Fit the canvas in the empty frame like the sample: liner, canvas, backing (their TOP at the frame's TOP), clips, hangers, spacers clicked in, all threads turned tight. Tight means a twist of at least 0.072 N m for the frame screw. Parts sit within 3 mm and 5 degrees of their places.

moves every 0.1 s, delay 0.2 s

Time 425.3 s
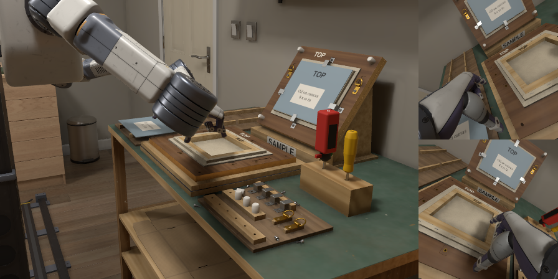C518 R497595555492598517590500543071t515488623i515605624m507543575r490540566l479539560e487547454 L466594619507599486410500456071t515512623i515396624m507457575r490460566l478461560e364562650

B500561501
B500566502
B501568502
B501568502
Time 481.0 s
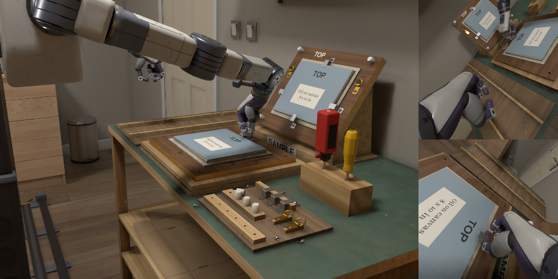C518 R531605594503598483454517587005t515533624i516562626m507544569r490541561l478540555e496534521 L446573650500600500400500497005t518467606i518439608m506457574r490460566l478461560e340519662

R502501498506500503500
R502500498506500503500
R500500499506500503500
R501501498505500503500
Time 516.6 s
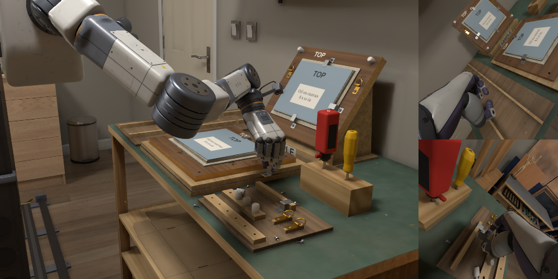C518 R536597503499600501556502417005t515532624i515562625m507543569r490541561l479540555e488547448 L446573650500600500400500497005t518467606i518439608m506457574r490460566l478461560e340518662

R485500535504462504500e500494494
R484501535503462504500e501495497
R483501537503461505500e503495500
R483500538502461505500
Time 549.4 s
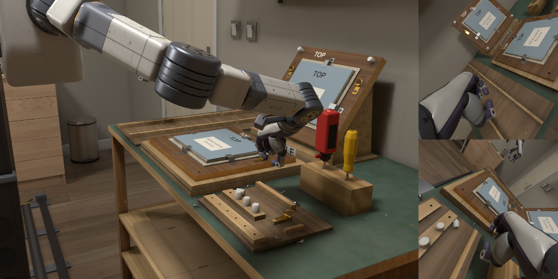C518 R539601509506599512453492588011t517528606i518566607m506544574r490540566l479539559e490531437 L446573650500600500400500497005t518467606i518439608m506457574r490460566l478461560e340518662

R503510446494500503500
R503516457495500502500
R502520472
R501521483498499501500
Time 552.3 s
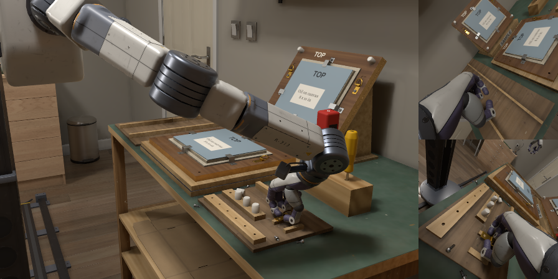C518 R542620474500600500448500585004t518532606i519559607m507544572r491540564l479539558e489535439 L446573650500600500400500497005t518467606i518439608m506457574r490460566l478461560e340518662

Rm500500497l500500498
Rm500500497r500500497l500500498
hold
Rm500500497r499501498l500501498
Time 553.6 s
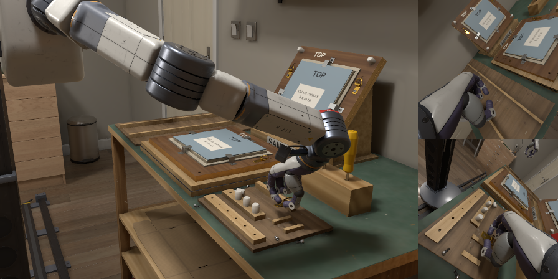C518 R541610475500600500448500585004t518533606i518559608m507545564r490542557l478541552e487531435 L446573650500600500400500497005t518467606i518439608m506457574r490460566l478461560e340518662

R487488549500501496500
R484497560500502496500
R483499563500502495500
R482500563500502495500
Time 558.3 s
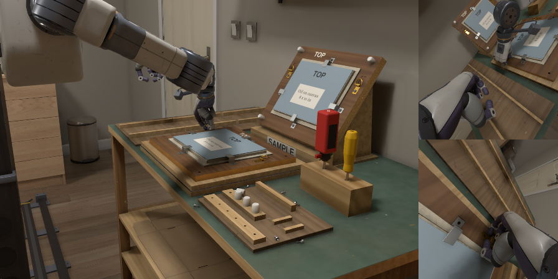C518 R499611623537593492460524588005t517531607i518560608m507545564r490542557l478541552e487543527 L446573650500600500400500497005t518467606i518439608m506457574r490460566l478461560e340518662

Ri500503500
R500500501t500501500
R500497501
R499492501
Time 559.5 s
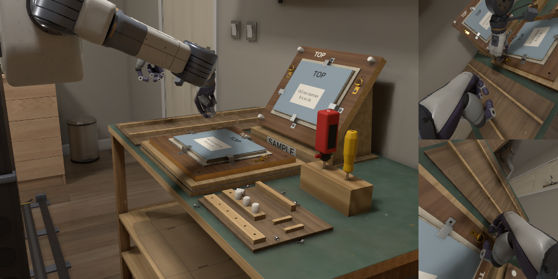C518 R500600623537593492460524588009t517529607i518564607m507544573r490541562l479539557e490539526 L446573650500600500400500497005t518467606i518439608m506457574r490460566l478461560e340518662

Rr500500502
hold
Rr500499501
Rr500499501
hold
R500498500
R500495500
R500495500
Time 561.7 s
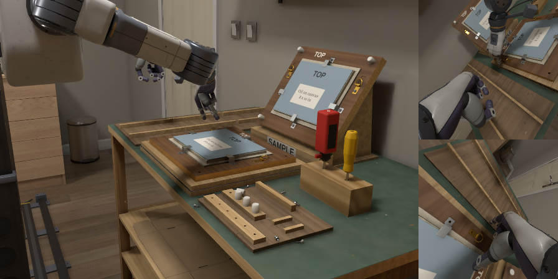C518 R500598623537593492460524588069t516489623i515603624m507544574r490540566l479539559e491538526 L446573650500600500400500497005t518467606i518439608m506457574r490460566l478461560e340518662

R503500485501512501500t500516501i500488501
R506500473503521502500t500515501i500487501
R508500462504530503500t500512500i500489500
R510500455504535503500t500513500i500488500
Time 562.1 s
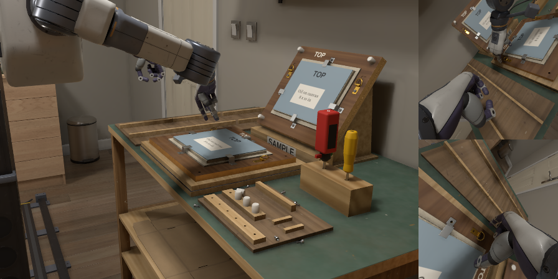C518 R501598620536593489467523591056t515498624i515594626m507544574r490540566l479539559e493538523 L446573650500600500400500497005t518467606i518439608m506457574r490460566l478461560e340519662

R510499454504536503500t500513500i500489500
R509499454504536503500t500511500i500488500
R509500455504536503500t500509500i500488500
R509500454504536503500t500508500i500494500e500510465
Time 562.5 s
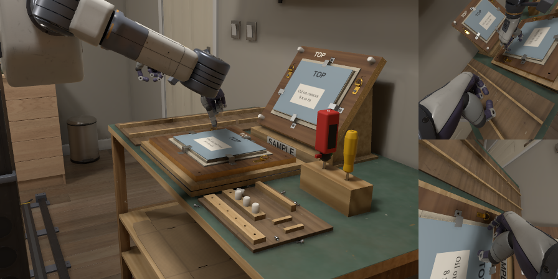C518 R504598603525595481511517598033t515514624i515580626m507544574r490540566l479539559e497542506 L446573650500600500400500497005t518467606i518439608m506457574r490460566l478461560e340518662

R509500454504536503500t500502500i500495500e498509467
R509500453504536502500t500503500e496509468
R509500453504536501500t500502499i500495499e495510470
R509500453504536500500t500507498i501492498m500500497r500500497l500501498e494509470
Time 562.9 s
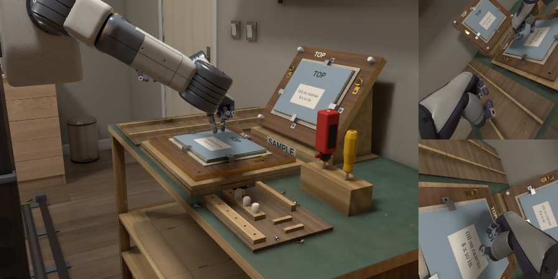C518 R507598586512597478552513584019t515523625i515570626m507544574r490540566l479539559e497547491 L446573650500600500400500497005t518467606i518439608m506457574r490460566l478461560e340518662

R509500451504536500500t500501500i500501500m499500500r499500500l500500501
R509501450504536499500i500503501r500500501l500500501
R509501449503537499500m500500502
R509500449503537498500
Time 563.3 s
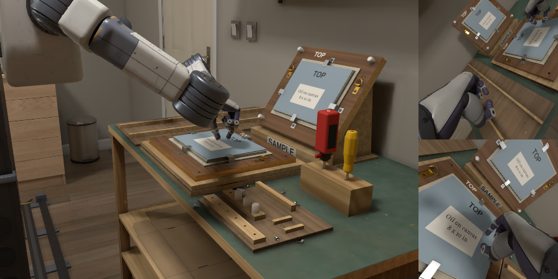C518 R511597563499599483591508542011t515528623i516564625m506544572r490540564l478539558e495551477 L446573650500600500400500497005t518467606i518439608m506457574r490460566l478461560e340518662

R509500449503537497500e490504474
R508501449503536497500e490502474
R509500449503536497500e489502475
R508502450503535497500e488503477
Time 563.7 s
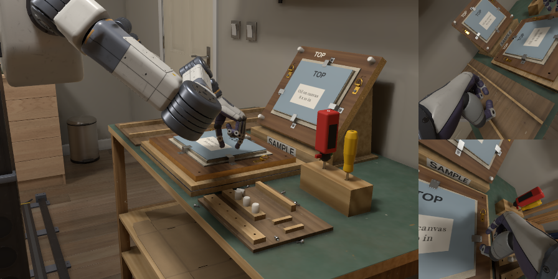C518 R515597542495600491599504490015t515525624i516568626m506544574r490540566l478539560e490554465 L446573650500600500400500497005t518467606i518439608m506457574r490460566l478461560e340518662

R507505452502533497500e488503478
R506512460502528498500e488504482
R505519470501521498500
R504523479500513498500
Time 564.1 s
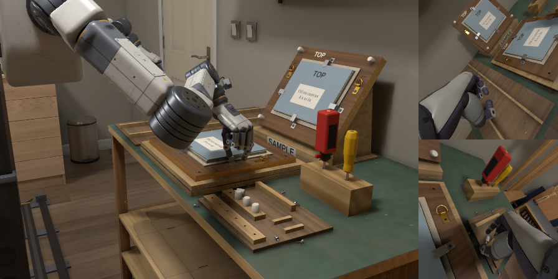C518 R518598521497600499582502443015t515525624i516568626m506544574r490540566l478539560e485555455 L446573650500600500400500497005t518467606i518439608m506457574r490460566l478461560e340519662

R502523486500508499500
R501519491500505499500
R501515494500504500500
R501510497
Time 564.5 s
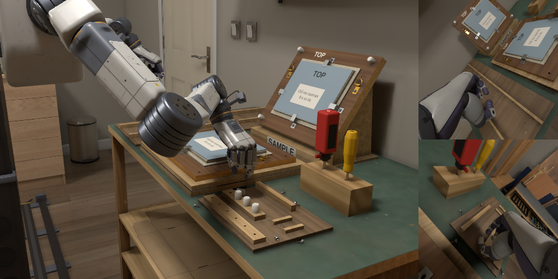C518 R520607511499600500567501426015t515525624i516568626m506544574r490540566l478539560e481557450 L446573650500600500400500497005t518467606i518439608m506457574r490460566l478461560e340518662

hold
hold
hold
hold
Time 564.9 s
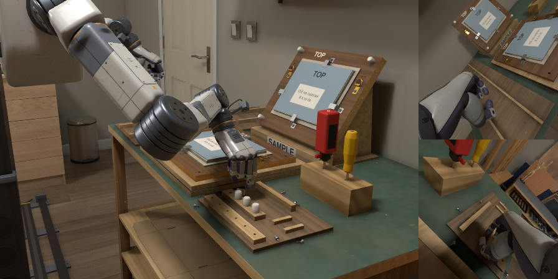C518 R521611510499600501565501424015t515525624i516568626m506544574r490540566l478539560e479558450 L446573650500600500400500497005t518467606i518439608m506457574r490460566l478461560e340519662

hold
R500505500500496499500
R500509500499491499500
R499512500499490499500
R499511501500493500500
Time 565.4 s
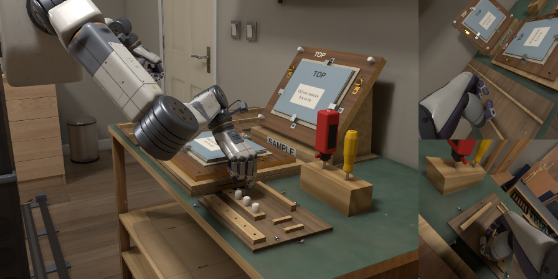C518 R521613510500600500568500426015t515525624i516568626m506544574r490540566l478539560e479558449 L446573650500600500400500497005t518467606i518439608m506457574r490460566l478461560e340519662

R500508501500496500500
R501505500
hold
hold
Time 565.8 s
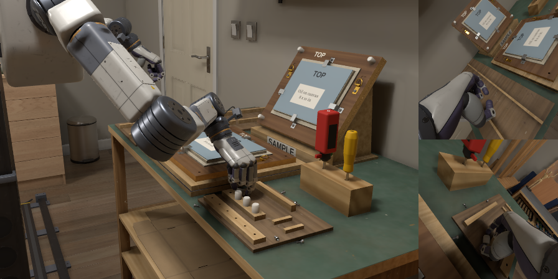C518 R520616510500600499574499433015t515525624i516568626m506544574r490540566l478539560e478558448 L446573650500600500400500497005t518467606i518439608m506457574r490460566l478461560e340519662

Rt500506500i500494500
hold
Rt500505500i500494500
Ri500498500
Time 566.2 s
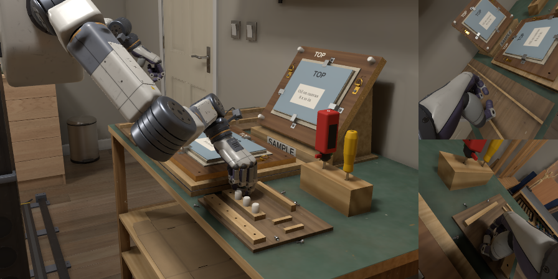C518 R521617510500600499574499433011t515528624i516565626m506544574r490540566l478539560e478558448 L446573650500600500400500497005t518467606i518439608m506457574r490460566l478461560e340519662

Rt500504499i501494498m500500499r500500499l501500499
Rt500505499i501493498m500500497r500500497l501500497
Rt500506498i501492498
Rt500507498m500500497r500500497l500500497
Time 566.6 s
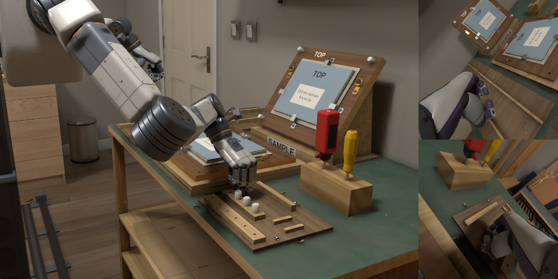C518 R521617510500600499574499433008t515530625i516562626m507544574r490540566l479539559e478558448 L446573650500600500400500497005t518467606i518439608m506457574r490460566l478461560e340519662

Rm500500497r500500497l500501498
Rt500506499m500500497l500501498
hold
Rm500500498r499501499l500501499
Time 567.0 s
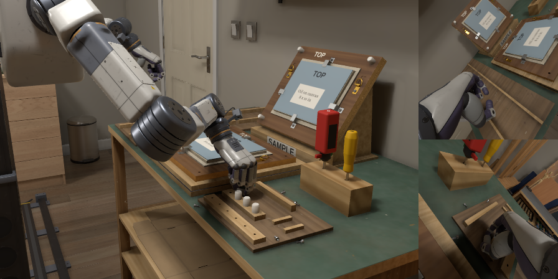C518 R521617510500600499574499433008t515530624i516562626m507544570r490540561l479540555e478558448 L446573650500600500400500497005t518467606i518439608m506457574r490460566l478461560e340519662

hold
hold
R500496500
R501493498
R509493489e503490491
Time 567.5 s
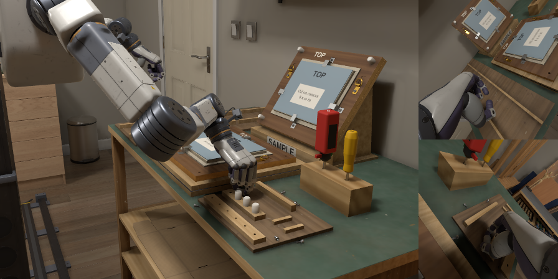C518 R521617510500600499574499433008t515530625i516562626m507544567r490541560l478541554e478558448 L446573650500600500400500497005t518467606i518439608m506457574r490460566l478461560e340519662

R517496480e503485486
R523498475i500495499e502485483
R524500473e500486483
R524499472e500486484
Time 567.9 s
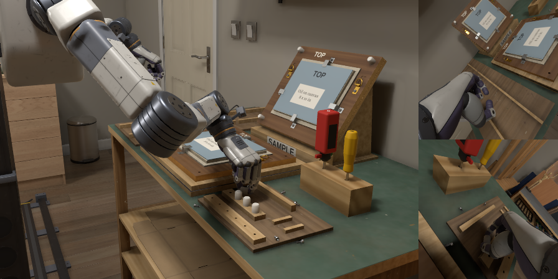C518 R524614506500600499574499433008t515529625i516562626m507544567r490541560l478541554e479555445 L446573650500600500400500497005t518467606i518439608m506457574r490460566l478461560e340518662

R524499473m500500501
R524500473
R524500473
R524500472
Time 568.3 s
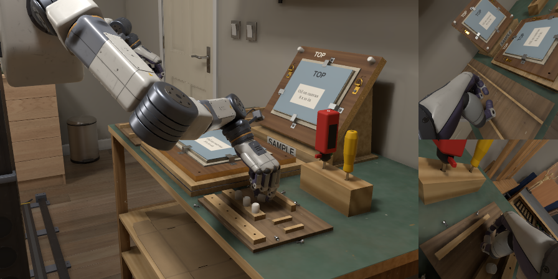C518 R534614494500600499574500433008t515530625i515562626m507544567r490541560l478541554e479549438 L446573650500600500400500497005t518467606i518439608m506457574r490460566l478461560e340519662

R524500473
R523500474
R521501476
R514503484
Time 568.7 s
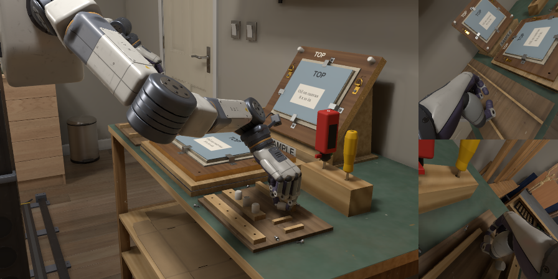C518 R544614483500600500574500433008t515530625i515562626m507544568r490541560l478541554e479545434 L446573650500600500400500497005t518467606i518439608m506457574r490460566l478461560e340519662

R505506494
R501506499
R499505500
hold
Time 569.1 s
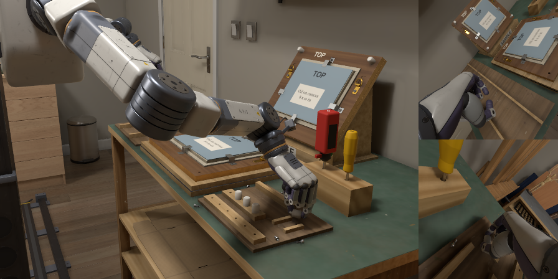C518 R551615476500600500574500433008t515530625i515562626m507544568r490541560l478541554e479543433 L446573650500600500400500497005t518467606i518439608m506457574r490460566l478461560e340519662

hold
hold
Ri501493498
Rt499504499i501494498
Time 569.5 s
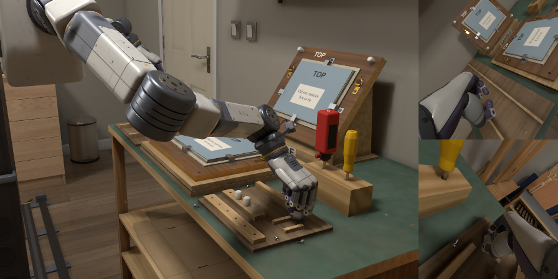C518 R551616476501600500574499433007t516530625i515563626m507544568r490541560l478541554e479544433 L446573650500600500400500497005t518467606i518439608m506457574r490460566l478461560e340519662

Rt499501500i500498500
Rt500499500i500501500
Rt500497500i499503500
Rt500495500i500505500
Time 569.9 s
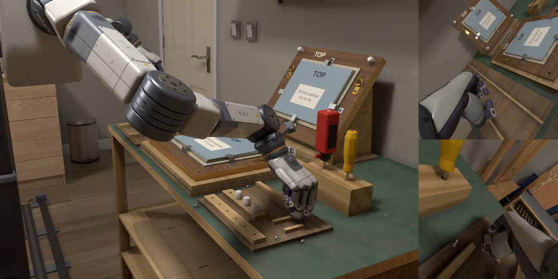C518 R551616476501600500574499433008t516530625i515563626m507544568r490541560l478541554e479544433 L446573650500600500400500497005t518467606i518439608m506457574r490460566l478461560e340519662

Rt499493499i500506499m500500502r500500502l500500502
Rt499498500i500504499m500499503
Rt499500500i500501499m500499504r500500502
R501499501i500499500r500500502l500500502
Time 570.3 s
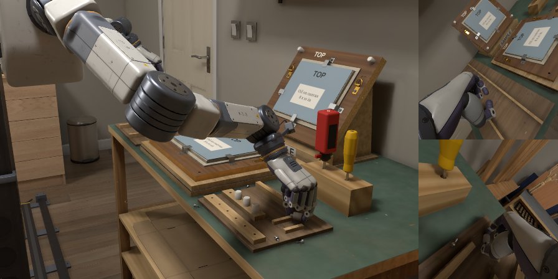C518 R550617476500600499574499433015t516525625i515568626m507544569r490541561l478541555e479544433 L446573650500600500400500497005t518467606i518439608m506457574r490460566l478461560e340519662

R500494500m499500502r500500502
R500488500m499501502r500500502e502491496
R499476501i500499500r500500502
R498467504501499500500l501499501
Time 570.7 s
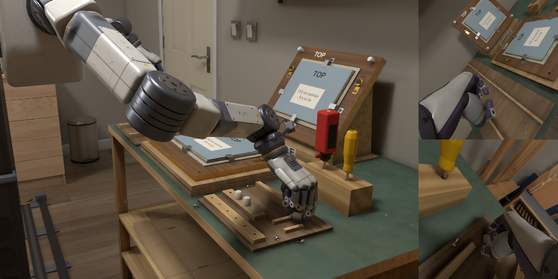C518 R551616476500600499574499433015t515525625i515569625m507543573r490541563l478541557e479544433 L446573650500600500400500497005t518467606i518439608m506457574r490460566l478461560e340519662

R497463507503493499500
R496465508505486499500r500499501
R495476507507481498500l500499501
R495488507508477498500
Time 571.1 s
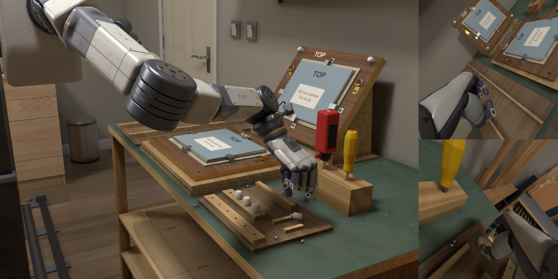C518 R550604478501600501577500436015t515525625i515569626m506544574r490541565l478540558e479537429 L446573650500600500400500497005t518467606i518439608m506457574r490460566l478461560e340518662

R495496508510472498500
R496499508512468498500
R495501509513465498500l501500500
R495501509513466499500
